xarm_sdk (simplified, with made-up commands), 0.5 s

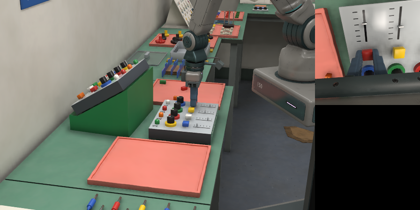R 404 -115 837, -1 0 -100, 50 87 0, 19. Base. Camera 979 1271 1420, -28 -89 -37, -95 30 0
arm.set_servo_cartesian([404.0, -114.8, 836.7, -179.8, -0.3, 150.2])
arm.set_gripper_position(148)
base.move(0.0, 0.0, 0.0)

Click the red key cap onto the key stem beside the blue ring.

arm.set_servo_cartesian([403.6, -115.7, 838.6, -179.6, -0.2, 149.9])
arm.set_gripper_position(264)
base.move(-0.2, 0.0, 0.0)
